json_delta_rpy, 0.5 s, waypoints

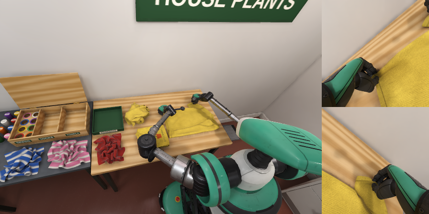R 696 -120 14, 1 0 -100, 100 0 1, 0, tips 17 47 119, 20 60 125, 4 57 123, -12 57 122, -28 59 109. L 622 172 14, 1 1 -100, -100 -1 -1, 0, tips 17 -47 120, 20 -60 124, 4 -57 123, -12 -56 122, -27 -58 109. Base. Camera -41 483 971, 60 -24 -76, -26 -96 10

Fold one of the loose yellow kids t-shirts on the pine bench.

{"right": {"position": {"x": -1.2, "y": -0.2, "z": -1.5}, "rotation": {"roll": 0.0, "pitch": 0.1, "yaw": 0.0}, "thumb": {"thumb_x": 2.1, "thumb_y": 19.4, "thumb_z": -9.1}, "index": {"index_x": -0.4, "index_y": -19.0, "index_z": -6.1}, "middle": {"middle_x": 0.1, "middle_y": -7.0, "middle_z": -1.8}, "ring": {"ring_x": 0.0, "ring_y": -3.1, "ring_z": 0.0}, "little": {"little_x": -0.1, "little_y": -3.2, "little_z": 0.0}}, "left": {"position": {"x": -1.4, "y": 0.4, "z": -1.3}, "rotation": {"roll": 0.1, "pitch": 0.2, "yaw": 0.0}, "thumb": {"thumb_x": 2.4, "thumb_y": -19.0, "thumb_z": -9.3}, "index": {"index_x": -0.1, "index_y": 17.5, "index_z": -5.9}, "middle": {"middle_x": 0.8, "middle_y": 6.9, "middle_z": -1.8}, "ring": {"ring_x": 0.0, "ring_y": 2.0, "ring_z": 0.0}, "little": {"little_x": 0.0, "little_y": 2.0, "little_z": 0.0}}, "base": {"forward": 0.1, "left": 0.0, "turn_left": 0.0}}
